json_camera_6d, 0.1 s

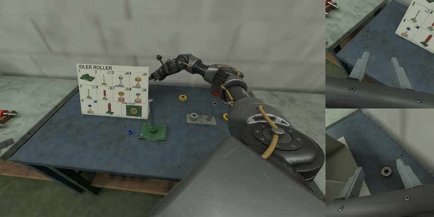R -91 -210 839, -74 13 66, 48 -58 66, 65. L -523 113 393, -21 -15 97, 97 -18 18, 41. Base. Head -39 44. Camera 567, 0 -72 -69
{"right": {"position": [-0.091, -0.210, 0.839], "rotation": [-0.466, -0.806, -0.366, 0.482, -0.577, 0.659], "gripper": 0.065}, "left": {"position": [-0.523, 0.113, 0.393], "rotation": [-0.143, -0.973, -0.181, 0.967, -0.176, 0.184], "gripper": 0.041}, "base": [0.000, 0.000, 0.000], "head": [-0.684, 0.763]}

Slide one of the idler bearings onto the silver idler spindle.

{"right": {"position": [-0.112, -0.176, 0.886], "rotation": [-0.465, -0.819, -0.336, 0.564, -0.567, 0.600], "gripper": 0.065}, "left": {"position": [-0.523, 0.113, 0.393], "rotation": [-0.143, -0.973, -0.181, 0.967, -0.176, 0.184], "gripper": 0.041}, "base": [0.000, 0.000, 0.000], "head": [-0.683, 0.762]}
